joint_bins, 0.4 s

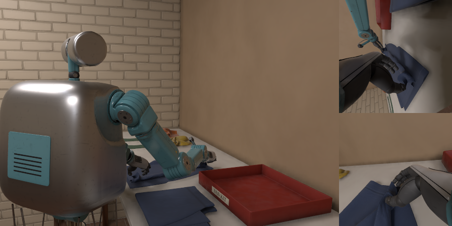R joints 36 19 -13 65 18 -30 73, 700 -294 50, 60 56 -58, 68 -74 -1, 46, tips 15 16 124, 21 77 126, 4 77 125. L joints 47 -4 -94 103 -14 -104 29, 368 -77 54, 51 47 -72, -68 74 0, 46, tips 15 -16 125, 21 -77 125, 4 -77 125. Torso joints 324. Base. Camera -742 -729 520, 91 40 -14, 40 -91 1

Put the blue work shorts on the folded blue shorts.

128 128 128 131 125 124 129 129 128 126 128 128 131 128 128 129 128 129 128 129 130 129 127 127 128 128 129 128 128 127 128 128 126 128 128 128 128 128
